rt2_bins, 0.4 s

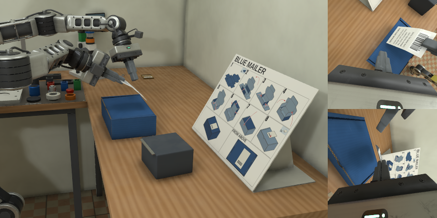R 597 76 177, 84 20 -50, 49 12 87, 0. L 645 179 157, 31 -39 -86, -78 -62 0, 0. Base. Camera 628 -1142 527, 9 93 -35, 100 -9 2

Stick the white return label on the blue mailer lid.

0 127 130 113 128 128 123 255 129 128 128 128 128 123 255 128 128 128
